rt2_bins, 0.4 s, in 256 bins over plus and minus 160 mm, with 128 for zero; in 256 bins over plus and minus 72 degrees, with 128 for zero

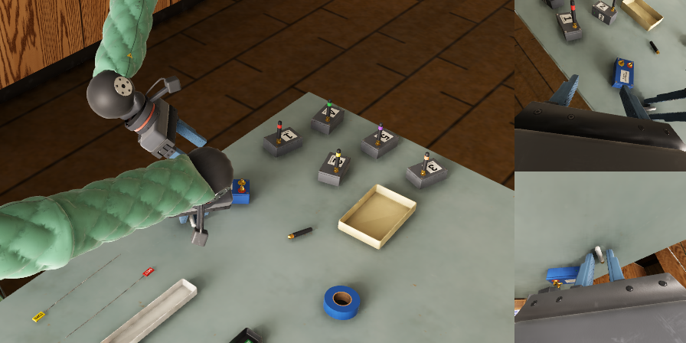R 707 -208 817, -13 48 -87, -97 -26 0, 23. L 716 -79 857, 76 0 -64, 0 -100 0, 76. Camera 749 -1383 1879, 5 77 -63, 100 -2 5

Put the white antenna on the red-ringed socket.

0 128 129 127 128 128 128 255 128 128 128 128 128 128 79
